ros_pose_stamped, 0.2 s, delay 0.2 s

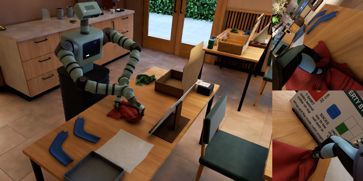R 652 -132 67, 0 0 -100, 98 18 0, 0, tips 11 34 105, 19 42 105, 3 43 106. L 428 -96 26, 0 0 -100, -32 95 0, 26, tips 13 -19 105, 18 -58 105, 3 -58 106. Base. Camera 1300 -1157 968, -48 72 -50, 82 57 2
right_pose: {position: {x: 0.6523, y: -0.1323, z: 0.0666}, orientation: {x: 0.639, y: 0.769, z: 0.000, w: 0.002}}
right_gripper: {position: 0.0000}
right_thumb: {thumb_x: 0.0110, thumb_y: 0.0340, thumb_z: 0.1055}
right_index: {index_x: 0.0185, index_y: 0.0416, index_z: 0.1054}
right_middle: {middle_x: 0.0035, middle_y: 0.0431, middle_z: 0.1060}
left_pose: {position: {x: 0.4277, y: -0.0957, z: 0.0260}, orientation: {x: 0.163, y: -0.987, z: -0.001, w: 0.000}}
left_gripper: {position: 0.0265}
left_thumb: {thumb_x: 0.0127, thumb_y: -0.0187, thumb_z: 0.1047}
left_index: {index_x: 0.0178, index_y: -0.0578, index_z: 0.1054}
left_middle: {middle_x: 0.0032, middle_y: -0.0578, middle_z: 0.1055}
base: {forward: 0.0000, left: 0.0000, turn_left: 0.000}

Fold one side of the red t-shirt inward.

right_pose: {position: {x: 0.6524, y: -0.1323, z: 0.0666}, orientation: {x: 0.640, y: 0.769, z: 0.000, w: 0.003}}
right_gripper: {position: 0.0004}
right_thumb: {thumb_x: 0.0180, thumb_y: 0.0731, thumb_z: 0.0829}
right_index: {index_x: 0.0144, index_y: 0.0161, index_z: 0.0905}
right_middle: {middle_x: 0.0043, middle_y: 0.0299, middle_z: 0.0983}
left_pose: {position: {x: 0.4278, y: -0.0959, z: 0.0258}, orientation: {x: 0.163, y: -0.987, z: -0.001, w: 0.000}}
left_gripper: {position: 0.0109}
left_thumb: {thumb_x: 0.0128, thumb_y: -0.0264, thumb_z: 0.1048}
left_index: {index_x: 0.0178, index_y: -0.0493, index_z: 0.1055}
left_middle: {middle_x: 0.0032, middle_y: -0.0481, middle_z: 0.1056}
base: {forward: 0.0000, left: -0.0001, turn_left: 0.000}
